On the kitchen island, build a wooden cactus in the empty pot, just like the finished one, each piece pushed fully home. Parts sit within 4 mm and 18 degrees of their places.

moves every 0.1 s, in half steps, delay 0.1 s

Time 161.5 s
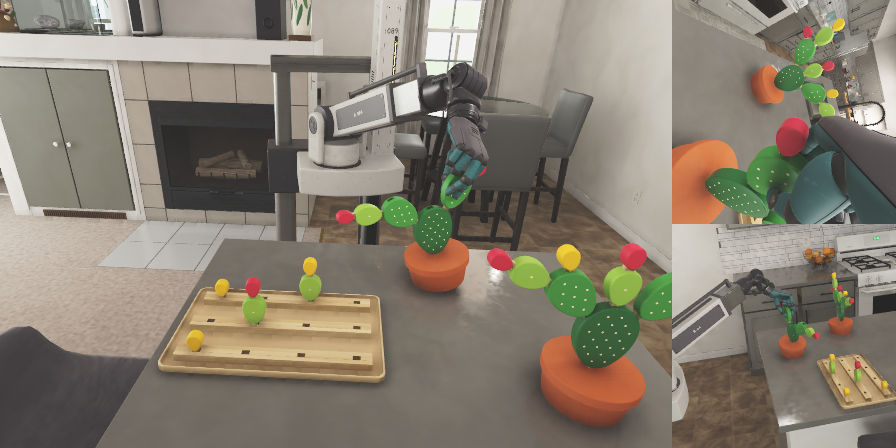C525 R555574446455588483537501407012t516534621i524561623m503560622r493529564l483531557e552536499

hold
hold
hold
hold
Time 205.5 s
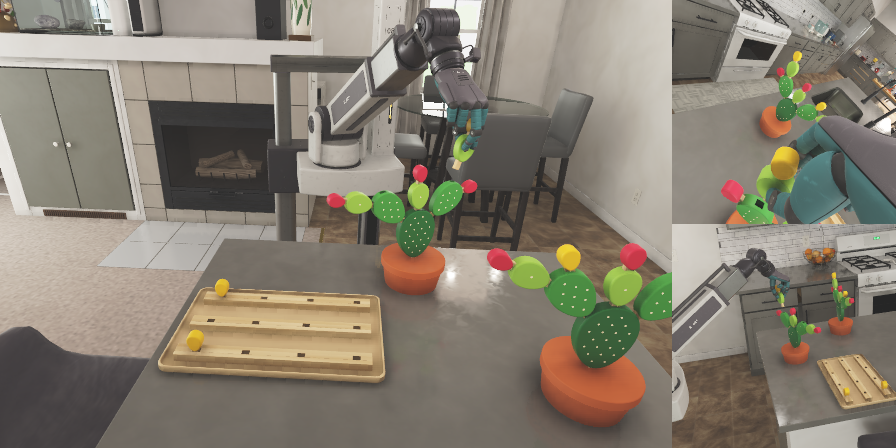C525 R560554452504600501535500406013t516533622i524561623m507562623r492529564l483531556e537516496

R498500498
hold
R498502498
R500512498502504500500
R502522498502508502500
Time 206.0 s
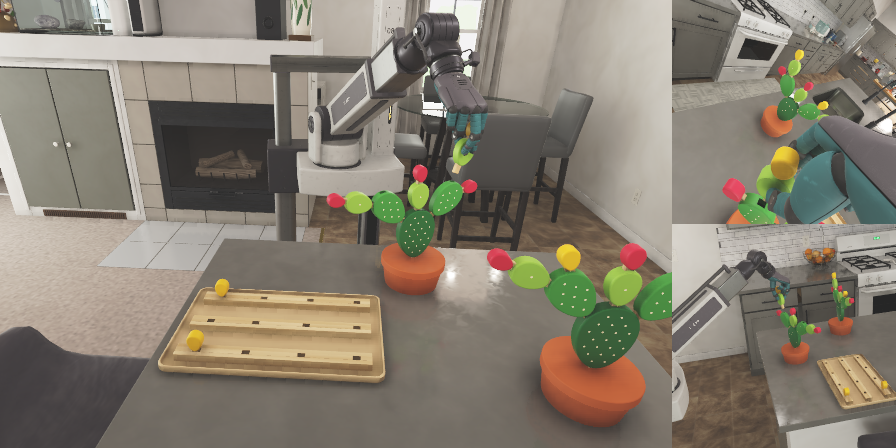C525 R561555452504600502534500406013t516533622i524561623m507562623r492529564l483531556e537517496

R500520498
R498512498
R494506497
R494506497
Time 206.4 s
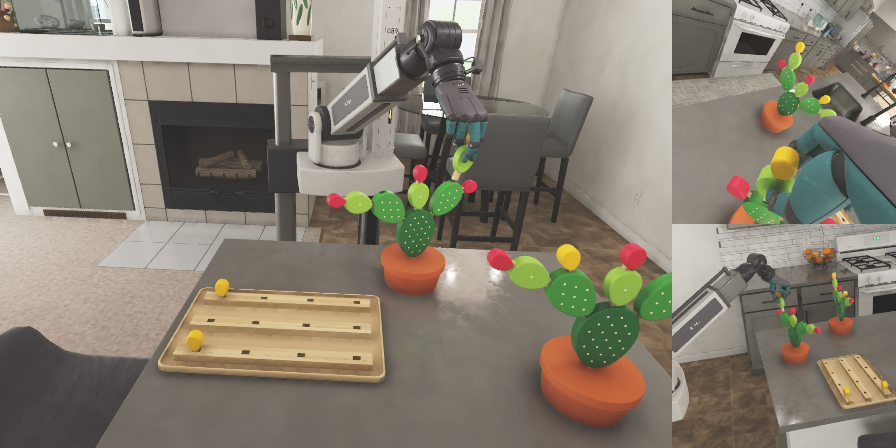C525 R561558452503600502532501405013t516533622i524561623m507562623r492529564l483531556e538519496

R496506498
R498506498
R502506498498500502500
R506506501498500504500
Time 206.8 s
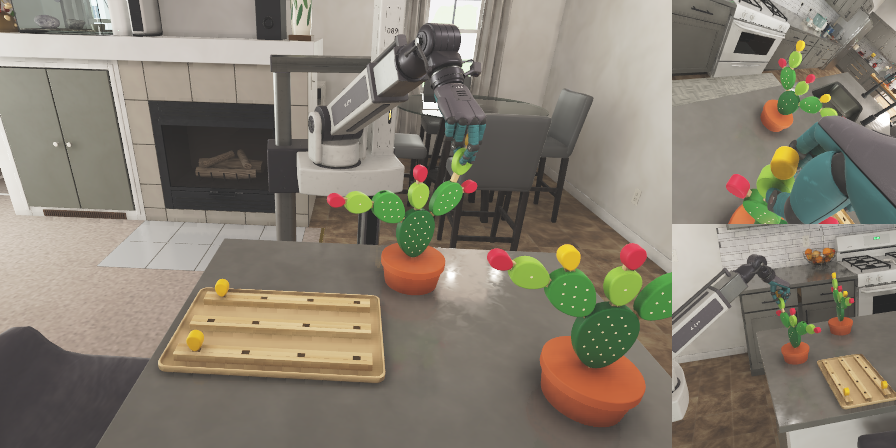C525 R561559452503600502532501405013t516533622i524561623m507562623r492529564l483531556e538520497

R508508501497500506500
R508508501499500506500
R508508503499500506500
R508508503497500506500
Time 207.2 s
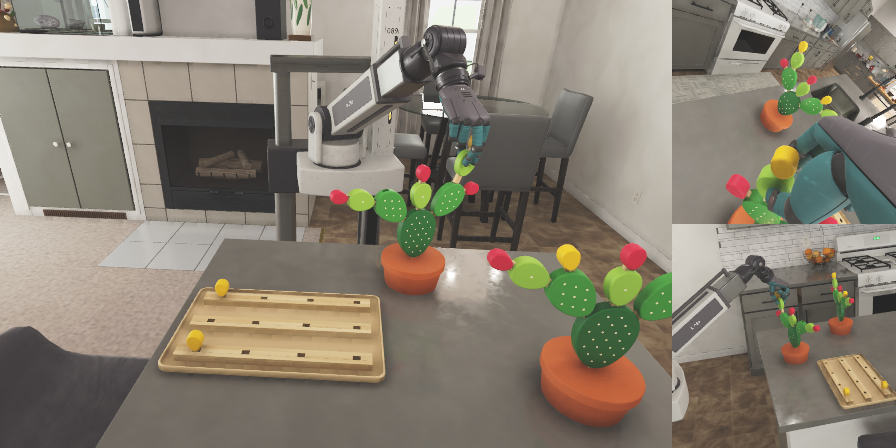C525 R563560453498600500532500405013t516533622i524561623m507562623r492529564l483531556e542521498

R508508501497500506500
R508508501500500504500
R504506500
R500504500500500502500
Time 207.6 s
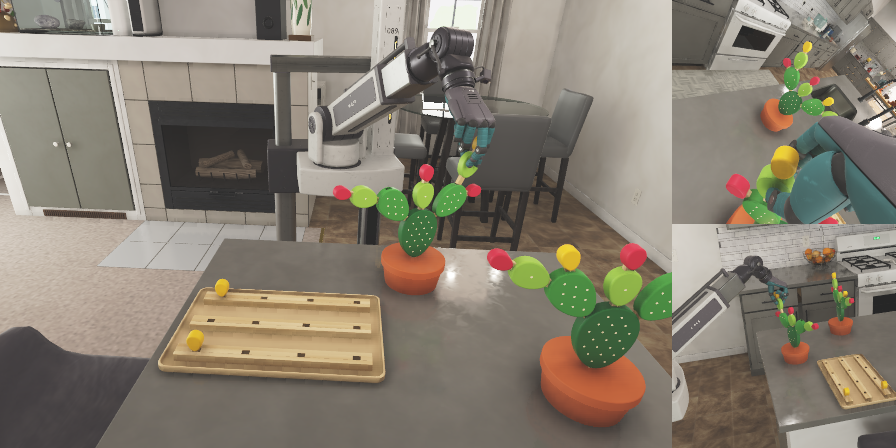C525 R565561453495600498532500405013t516533622i524561623m507562623r492529564l483531556e544522499

R498504498
hold
Rt503517493i498491497m499491496l500500502
R496504498503502494500t504528487i497485495m499485493
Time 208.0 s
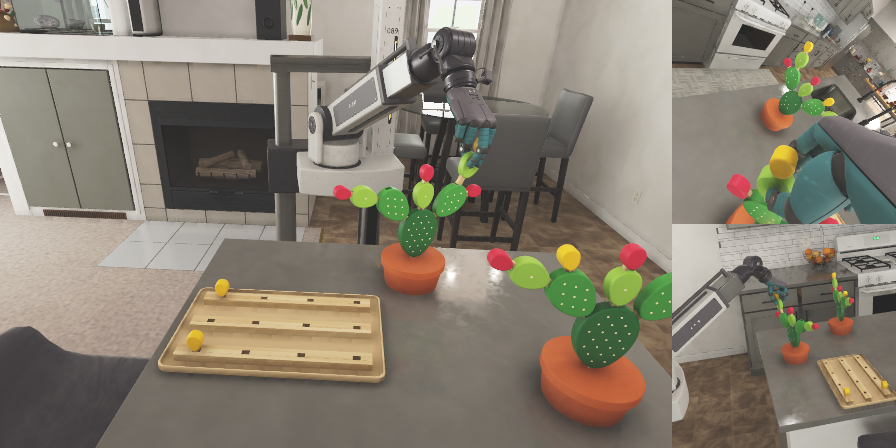C525 R565561453494600498532500405013t516533622i524561623m506562623r492529564l483531556e545522499

R496504498503502490500t505534483i496481494m499482492
R494508497503500492500m499482492
R494510497t505533482m498483491l501500500
R492512495t504534482
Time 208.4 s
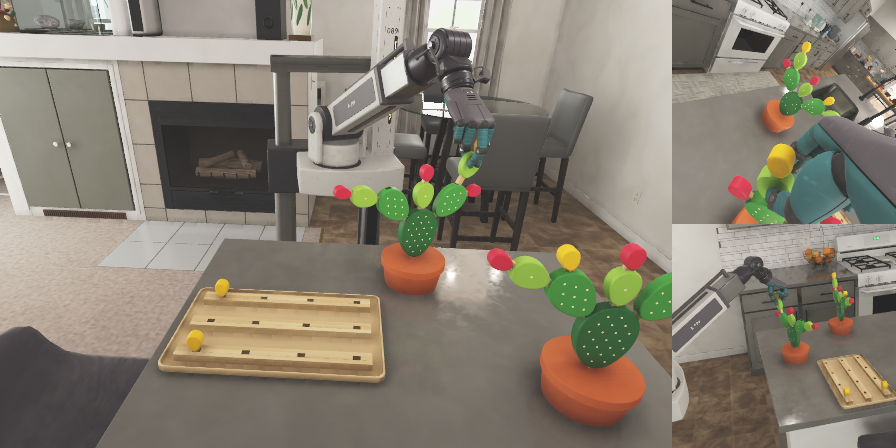C525 R565561453499600499531500405012t517533622i522560622m508560622r492529564l483531557e543522499

R492514495500500500500
R492516495i499482494m500486493
R492516495
R491518493500500502500
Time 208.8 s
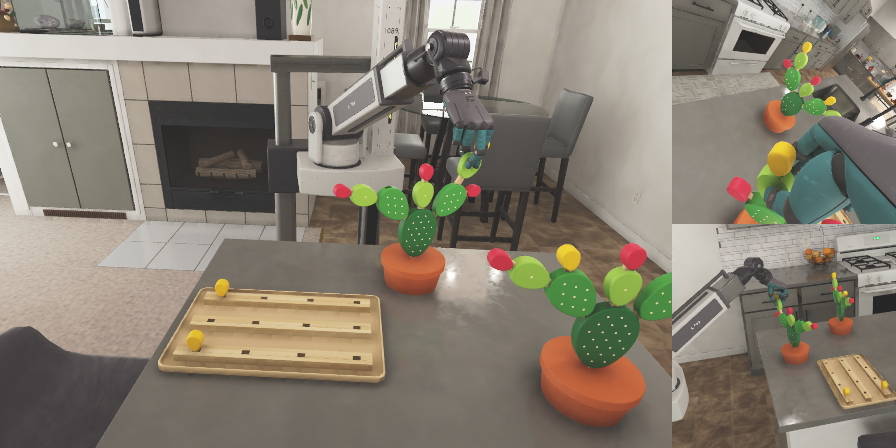C525 R565562453500600499532499405011t518533622i523560622m507559622r492529564l483531557e542523499

R491518493t501534482
R490518495
R490520495500500502500
R490518495
